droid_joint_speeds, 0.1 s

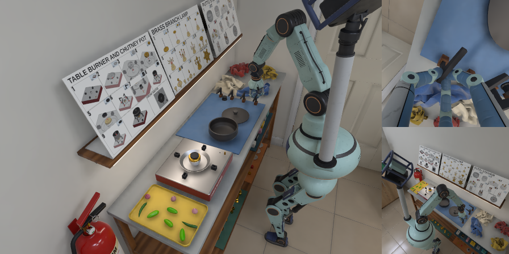R joints 34 28 116 -17 24 -18, 354 -301 902, 0 -22 -98, 100 -1 0, 3, tips 0 -13 146, 5 5 145, -6 5 144. Torso joints 292. Base. Camera 28 1108 1791, 40 -67 -62, -88 -46 -7

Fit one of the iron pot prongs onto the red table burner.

[0.01, -0.10, 0.00, 0.06, 0.09, -0.08, 0.92, 0.000, 0.000, 0.000, 0.000, 0.000, 0.000, 0.000, 0.000, 0.000, 0.000, 0.000, 0.000, 0.00]
